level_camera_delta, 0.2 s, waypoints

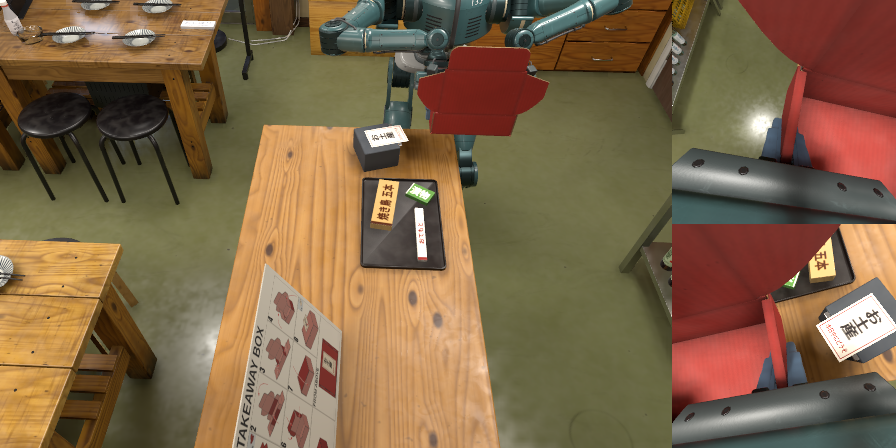R 274 948 1203, -3 87 -49, -100 0 6, 9. L 494 946 1193, -3 87 -50, -100 0 7, 9. Base. Camera 1940, 0 77 64, 100 0 0

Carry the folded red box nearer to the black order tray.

R499500499499500501497 L501500501501501501497 B500506491
